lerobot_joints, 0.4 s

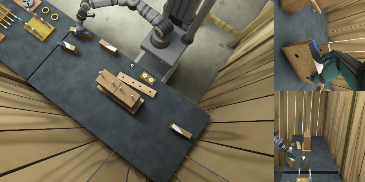R joints 102 83 82 59 -47 52 -92, 368 -530 82, 21 -45 -87, 90 43 -1, 37, tips 13 14 105, 18 63 105, 3 64 105. Torso joints 494. Base. Camera 665 227 1296, -16 -11 -98, -60 80 0
{"j1.pos": 102.2, "j2.pos": 82.8, "j3.pos": 81.7, "j4.pos": 59.0, "j5.pos": -47.1, "j6.pos": 51.6, "j7.pos": -92.2, "grip.pos": 46, "thumb_x.pos": 13.2, "thumb_y.pos": 13.7, "thumb_z.pos": 104.6, "index_x.pos": 17.8, "index_y.pos": 62.6, "index_z.pos": 105.2, "middle_x.pos": 3.1, "middle_y.pos": 63.5, "middle_z.pos": 105.4, "t1.pos": 493.9, "forward.pos": 0.0, "left.pos": 0.0, "turn_left.pos": 0.0}

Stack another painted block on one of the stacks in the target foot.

{"j1.pos": 102.2, "j2.pos": 82.6, "j3.pos": 81.7, "j4.pos": 59.1, "j5.pos": -47.1, "j6.pos": 51.6, "j7.pos": -92.0, "grip.pos": 20, "thumb_x.pos": 13.1, "thumb_y.pos": 23.8, "thumb_z.pos": 103.8, "index_x.pos": 17.8, "index_y.pos": 55.4, "index_z.pos": 104.4, "middle_x.pos": 3.0, "middle_y.pos": 57.3, "middle_z.pos": 104.7, "t1.pos": 493.9, "forward.pos": 0.1, "left.pos": -0.1, "turn_left.pos": 0.0}
